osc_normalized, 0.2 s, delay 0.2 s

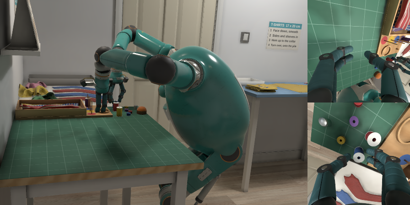R 397 -97 46, 0 0 -100, 65 76 0, 37, tips 0 -27 146, 12 26 147, -12 26 147. L 427 237 90, 14 -38 -92, 30 -86 40, 26, tips 0 22 145, 12 -21 146, -12 -21 146. Base. Camera 207 1540 412, 0 -98 -22, -100 -1 6

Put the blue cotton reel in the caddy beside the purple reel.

[0.001, -0.003, -0.005, 0.000, 0.000, 0.000, 0.41, 0.000, 0.000, 0.000, 0.000, 0.000, 0.000, 0.000, 0.000, 0.000, 0.000, 0.000, 0.000, 0.000, 0.000, 0.000, 0.58, 0.000, 0.000, 0.000, 0.000, 0.000, 0.000, 0.000, 0.000, 0.000, 0.000, 0.000, 0.000]
